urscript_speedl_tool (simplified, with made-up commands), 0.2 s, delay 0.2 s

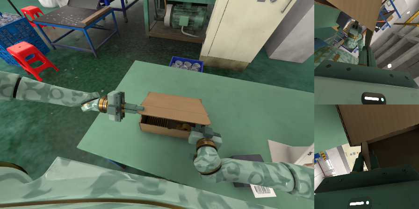R 198 482 249, 18 35 92, -97 -8 22, 18. L -63 383 247, 98 -1 -20, 9 -85 51, 2. Base. Head 11 54. Camera 608, 0 81 58, 100 0 0

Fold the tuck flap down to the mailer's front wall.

right: speedl(in_tool([-0.025, -0.166, -0.036, 0.00, 0.59, -0.06]), a=5)
right: rq_move(214)
left: speedl(in_tool([0.000, 0.000, 0.000, 0.00, 0.00, 0.00]), a=5)
left: rq_move(250)
set_base([-0.001, -0.001, 0.00])
set_head([0.00, 0.00])
